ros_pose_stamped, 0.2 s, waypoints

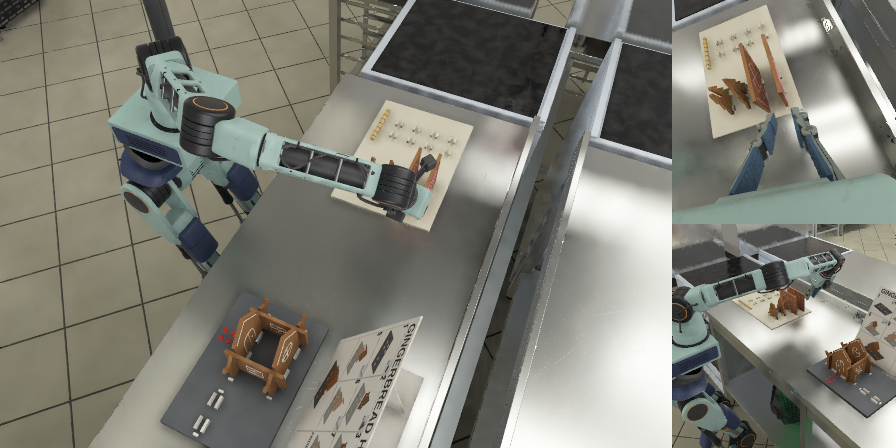R 659 -15 136, 3 55 -84, 100 -7 -1, 28. Base. Camera 804 -742 1092, -24 52 -82, 91 42 0
pose: {position: {x: 0.6588, y: -0.0146, z: 0.1361}, orientation: {x: -0.700, y: -0.654, z: -0.206, w: 0.199}}
gripper: {position: 0.0276}
base: {forward: 0.0000, left: 0.0000, turn_left: 0.000}

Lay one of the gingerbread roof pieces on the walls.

pose: {position: {x: 0.6657, y: 0.0086, z: 0.1281}, orientation: {x: -0.679, y: -0.676, z: -0.203, w: 0.203}}
base: {forward: -0.0002, left: -0.0002, turn_left: 0.000}
